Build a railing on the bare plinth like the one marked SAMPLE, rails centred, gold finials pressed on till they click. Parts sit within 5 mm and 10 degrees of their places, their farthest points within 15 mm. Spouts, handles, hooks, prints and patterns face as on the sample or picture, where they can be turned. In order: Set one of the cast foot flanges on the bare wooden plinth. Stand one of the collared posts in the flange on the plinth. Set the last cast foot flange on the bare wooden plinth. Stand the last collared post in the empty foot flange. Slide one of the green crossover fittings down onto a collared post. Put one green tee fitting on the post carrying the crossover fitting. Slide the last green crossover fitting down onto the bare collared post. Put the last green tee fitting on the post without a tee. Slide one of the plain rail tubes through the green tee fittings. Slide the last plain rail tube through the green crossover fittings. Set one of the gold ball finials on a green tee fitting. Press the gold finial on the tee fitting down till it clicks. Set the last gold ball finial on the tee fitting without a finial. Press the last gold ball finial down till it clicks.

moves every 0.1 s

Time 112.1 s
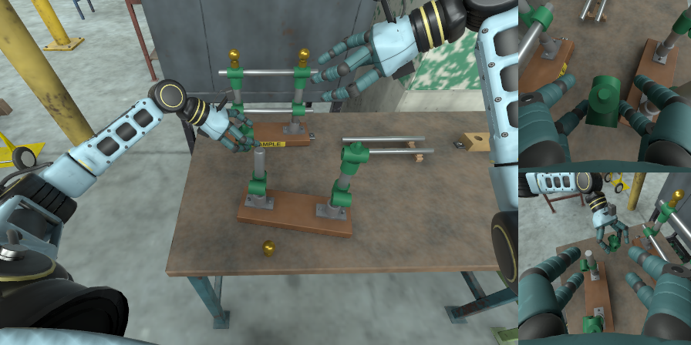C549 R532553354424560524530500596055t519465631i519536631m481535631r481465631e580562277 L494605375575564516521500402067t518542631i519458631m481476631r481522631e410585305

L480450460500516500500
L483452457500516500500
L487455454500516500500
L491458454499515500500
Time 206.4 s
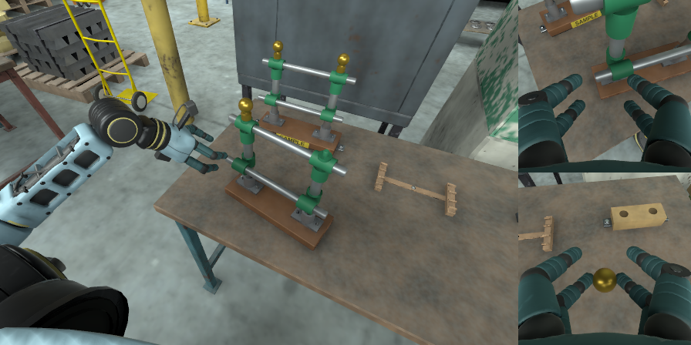C549 R657614303541565564585499447051t519466631i519533631m481521630r481479630e602605204 L473603358556571542557503418051t519534631i519466631m481467631r481534631e395588280

R436472514500480500500
R436472513500480500500
R436472513500480500500
R436472512500480501500
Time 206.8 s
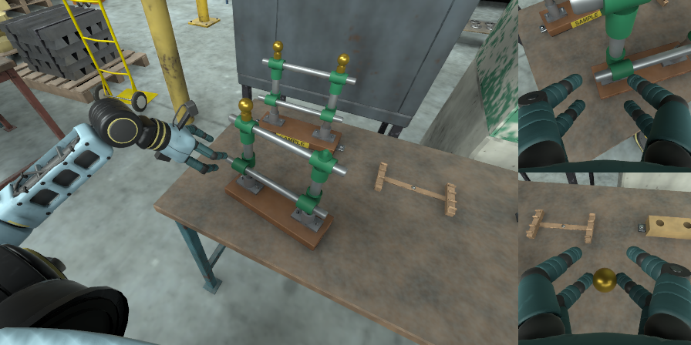C549 R639606307528565570593499464051t519466631i519533631m481521630r481478630e603605204 L473603358556571542557503418051t519534631i519466631m481467631r481534631e395588280

R436472512500479501500
R436472512500479501500
R436472512500479501500
R436472512500479501500e510493523
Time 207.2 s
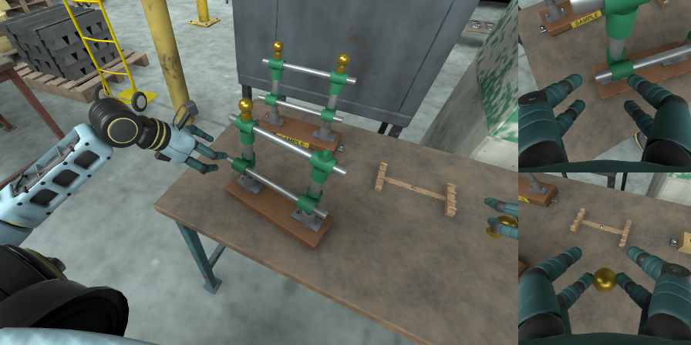C549 R615596312509566575599499488051t519466631i519533631m481521630r481478630e605604209 L473603358556571542557503418051t519534631i519466631m481467631r481534631e395588280

R436472513501479500500
R436472513501478500500
R436472513501478500500
R436472513500478501500
